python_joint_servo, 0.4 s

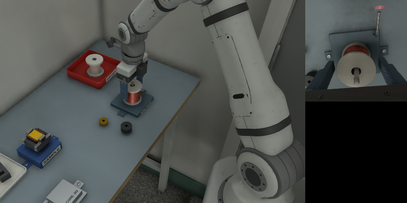R joints 35 36 106 0 39 -23, 490 -297 67, 0 0 -100, -20 -98 0, 80. Torso joints 484. Base. Camera 188 480 821, 20 -69 -70, -94 -33 5
arm.servo_j([0.604, 0.621, 1.850, -0.001, 0.672, -0.405])
arm.gripper.move(0.080)
torso.move(0.484)
base.move(0.000, 0.000, 0.000)

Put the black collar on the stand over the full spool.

arm.servo_j([0.604, 0.592, 1.845, -0.001, 0.707, -0.404])
